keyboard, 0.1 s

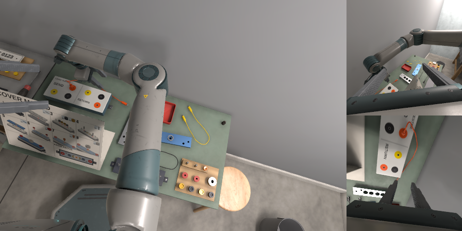R -194 834 510, 28 95 13, 12 -16 98, 47. L -290 532 290, 84 42 34, 43 -13 -89, 128. Base. Camera 983, 16 91 39, 98 -18 0

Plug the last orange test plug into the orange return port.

R> d11 f7 w2 k2 q1 l5 z2
